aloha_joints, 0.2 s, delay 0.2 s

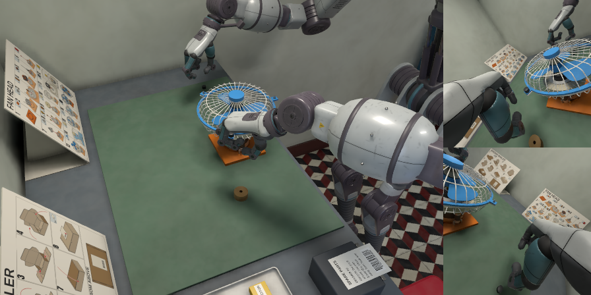R joints 7 38 10 115 49 -71 -9, 567 -406 117, 7 4 -100, 95 31 8, 21, tips 24 29 133, 25 87 135, 8 54 93. L joints 71 50 -80 114 49 -39 25, 632 43 159, 14 -16 -98, -65 73 -21, 11, tips 24 -36 134, 26 -80 136, 9 -54 92. Torso joints 550. Base. Camera 943 701 844, -28 -68 -68, -92 40 -2
[1.241, 0.868, -1.396, 1.986, 0.850, -0.679, 0.430, 0.09, 0.024, -0.036, 0.134, 0.026, -0.080, 0.136, 0.009, -0.054, 0.092, 0.128, 0.668, 0.172, 2.015, 0.858, -1.237, -0.155, 0.18, 0.024, 0.029, 0.133, 0.025, 0.087, 0.135, 0.008, 0.054, 0.093, 0.550, 0.000, 0.000, 0.000]

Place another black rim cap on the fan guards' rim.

[1.242, 0.868, -1.396, 1.986, 0.850, -0.680, 0.430, 0.09, 0.024, -0.036, 0.134, 0.026, -0.080, 0.135, 0.009, -0.054, 0.092, 0.066, 0.654, 0.230, 2.024, 0.762, -1.249, -0.045, 0.15, 0.024, 0.031, 0.132, 0.025, 0.083, 0.135, 0.008, 0.055, 0.093, 0.550, 0.000, 0.000, 0.000]
